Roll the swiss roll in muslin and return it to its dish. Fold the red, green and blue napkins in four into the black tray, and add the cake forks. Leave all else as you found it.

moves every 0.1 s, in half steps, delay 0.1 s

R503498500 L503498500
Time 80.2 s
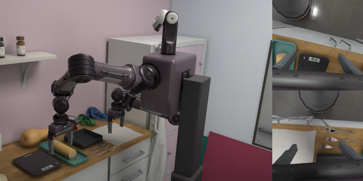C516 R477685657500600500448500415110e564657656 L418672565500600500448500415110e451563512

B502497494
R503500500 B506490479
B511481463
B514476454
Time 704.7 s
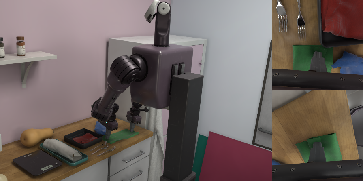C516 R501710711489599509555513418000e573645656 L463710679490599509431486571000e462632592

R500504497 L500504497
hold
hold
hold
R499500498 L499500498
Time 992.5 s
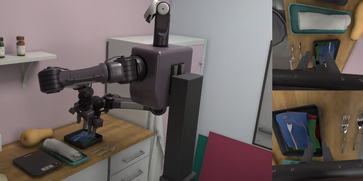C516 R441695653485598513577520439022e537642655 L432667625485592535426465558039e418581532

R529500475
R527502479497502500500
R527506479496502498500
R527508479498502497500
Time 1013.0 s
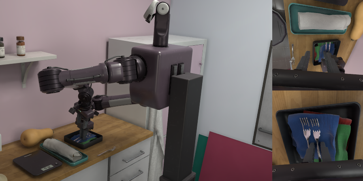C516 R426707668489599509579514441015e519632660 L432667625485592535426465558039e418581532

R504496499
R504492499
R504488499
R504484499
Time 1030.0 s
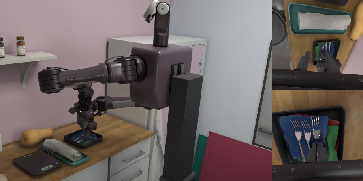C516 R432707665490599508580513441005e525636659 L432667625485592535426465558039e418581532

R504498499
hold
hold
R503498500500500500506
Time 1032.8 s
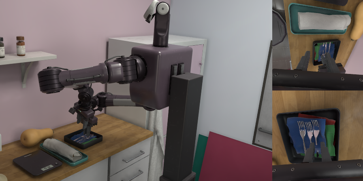C516 R432698665490599508580513441015e526637657 L432667625485592535426465558039e418581532

R508480497 L504498499
R512482496501500502510 L503498498500500500506
R519482499503502505500 L503496498
R524484500505504507515 L505494497498500501504
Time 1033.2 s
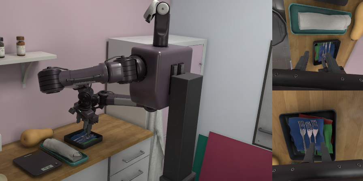C516 R434694664489599509580514441018e528638656 L432667624485592535426466558045e418581532

R527484500506504508500 L504494495500500503500
R530484501506504508505 L503494493501500502503
R533482501507504510500 L503494490
R534482500507504510505 L504492492501500502503
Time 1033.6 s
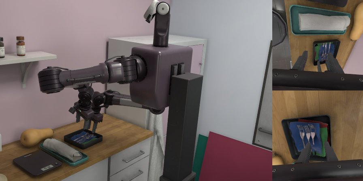C516 R440691664483598514577522440035e536642656 L432666623484592535427465558052e418581531

R537484504507504510500 L503490490
R538486505507504510505 L503490490500500503503
R538486505507504510500 L505490489
R537486504507506510505 L505490489500500500503
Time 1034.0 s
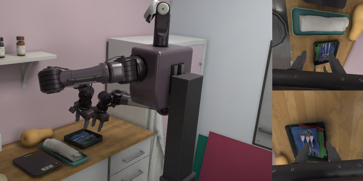C516 R447688665476595519573531439045e547644660 L432664621483592536427464558058e419580528

R535486505506506508500 L504490488501500502500
R531486505503504508504 L502490486500500503503
R529488507503502508500 L502490486
R531488510505504507504 L504488488501500502503
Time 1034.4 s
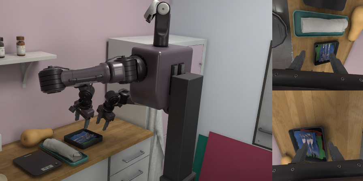C516 R454685666470593524568538437054e557644665 L432662618482592536427463558064e421579525

R532486514503504505500 L504488488
R534488513502504506504 L504490488
R535488515502504506500 L504490485500498503500
R536486516502504506504 L504488485500498503506
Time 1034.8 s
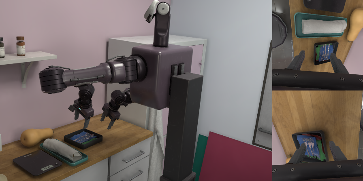C516 R461682669467590527564543436062e565642669 L432660615481591536428462558067e422578521

R537488518502504506500 L504488488501500502500
R537488518503504505504 L504490488
R537488518503504505500 L504490488500500503500
R535488519502504506504 L504490488500500503505
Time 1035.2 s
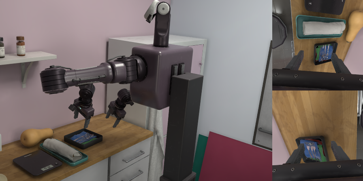C516 R469679672464588530561546435070e574639673 L432657612480591537428461557073e425577517

R535490519502504506500 L504490488
R533490516502504506504 L503490490501500502503
R533490516501504504500 L503492490
R530490515501504504504 L503492490501500502503
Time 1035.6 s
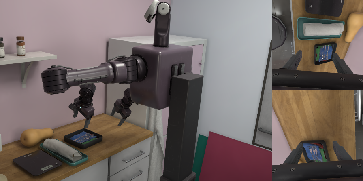C516 R476677677461586532556550434078e583634678 L432656610478590537429460557081e426576514

R526492513502504503500 L503492490
R524494513502502503504 L501494492500500500503
R520494511 L501496494
R516494509500502503504 L502496496498500501503
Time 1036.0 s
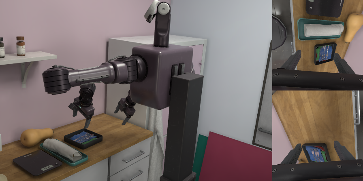C516 R481675680460585534554552434086e590630681 L433654608478590537429459557087e428575512

R511496505 L502496496
R510498503
L503498498
hold
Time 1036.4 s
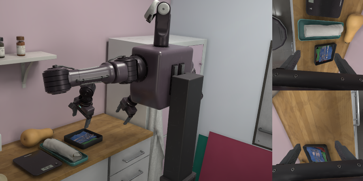C516 R483675681459585534553552433090e593628681 L432654607478590536429459557090e428575512

hold
hold
hold
hold
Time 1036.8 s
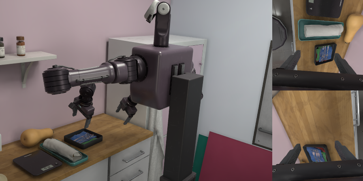C516 R483675681459585534553552433090e593628681 L433654607478590536429459557090e428575511

hold
hold
hold
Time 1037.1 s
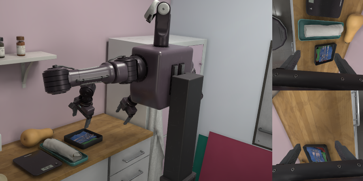C516 R483675681459585534553552433090e593628681 L433654607478590536429459557090e428575511

hold
hold
hold
hold
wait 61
done
